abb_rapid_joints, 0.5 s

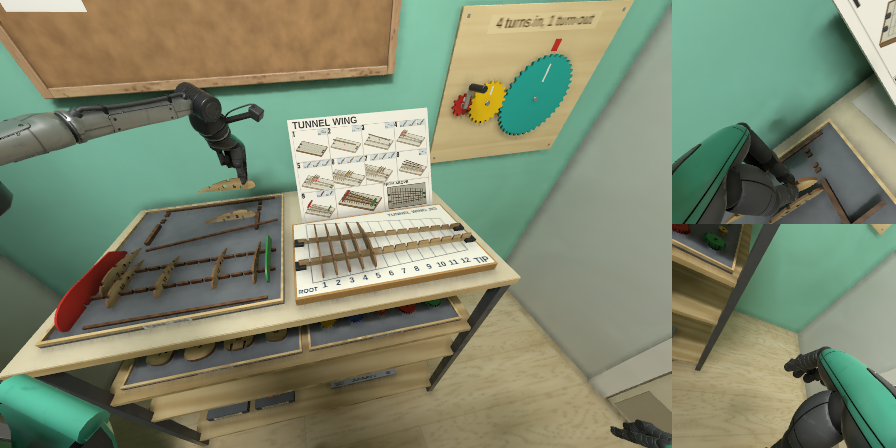R joints 84 111 -125 123 -164 17 -117, 301 -433 711, 0 0 -100, 100 0 0, 96, tips 15 -12 123, 21 106 124, 4 106 125, -13 107 122, -28 104 102. L joints 125 56 -119 72 85 -64 41, 634 436 995, -10 -3 -99, -90 -42 10, 0, tips 15 -38 126, 17 -52 126, 6 -45 65, -10 -42 57, -21 -41 52. Torso joints 219. Base. Head 15 30. Camera 155 24 1279, 74 23 -63, 26 -96 -4
T_ROB_R: MoveAbsJ [83.7,110.9,-124.8,122.5,-163.9,16.8,-117.3], vmax, fine, tool0;
T_ROB_R: g_MoveTo 96.0;
T_ROB_R: Set_thumb [15.0,-12.1,123.0];
T_ROB_R: Set_index [21.1,105.7,124.2];
T_ROB_R: Set_middle [4.0,106.3,125.3];
T_ROB_R: Set_ring [-12.5,106.7,121.6];
T_ROB_R: Set_little [-28.1,104.4,102.2];
T_ROB_L: MoveAbsJ [125.2,56.3,-119.3,71.8,85.0,-63.9,41.4], vmax, fine, tool0;
T_ROB_L: g_MoveTo 0.0;
T_ROB_L: Set_thumb [14.9,-37.8,125.6];
T_ROB_L: Set_index [16.8,-51.5,125.5];
T_ROB_L: Set_middle [6.4,-44.6,64.8];
T_ROB_L: Set_ring [-9.7,-42.0,57.4];
T_ROB_L: Set_little [-21.4,-41.2,52.1];
Set_torso [218.5];
Set_base [0.0,0.0,0.0];
Set_head [15.5,30.4];

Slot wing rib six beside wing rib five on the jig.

T_ROB_R: Set_thumb [14.9,-12.0,123.1];
T_ROB_R: Set_index [21.1,105.6,124.3];
T_ROB_R: Set_ring [-12.6,106.7,121.6];
T_ROB_L: MoveAbsJ [128.6,63.0,-117.5,94.6,85.6,-60.9,36.3], vmax, fine, tool0;
T_ROB_L: Set_thumb [15.9,-50.9,121.6];
T_ROB_L: Set_index [17.6,-46.5,123.5];
T_ROB_L: Set_middle [6.4,-43.9,65.3];
T_ROB_L: Set_ring [-9.8,-42.1,57.1];
T_ROB_L: Set_little [-20.7,-40.9,52.5];
Set_base [0.0,0.1,0.0];
